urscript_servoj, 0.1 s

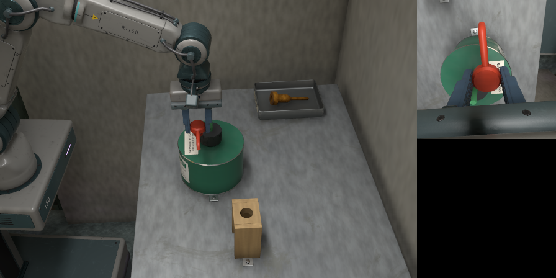R joints 2 22 1 90 0 68 83, 574 -8 227, -1 0 -100, -99 -11 1, 36. Torso joints 437. Camera 686 -873 993, -7 73 -68, 100 7 -3
servoj([0.0290, 0.3816, 0.0158, 1.5723, -0.0048, 1.1943, 1.4485])
rq_move(171)
set_torso([0.437])

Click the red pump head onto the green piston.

servoj([-0.0478, 0.4198, 0.0320, 1.4871, -0.0090, 1.2394, 1.5407])
rq_move(195)
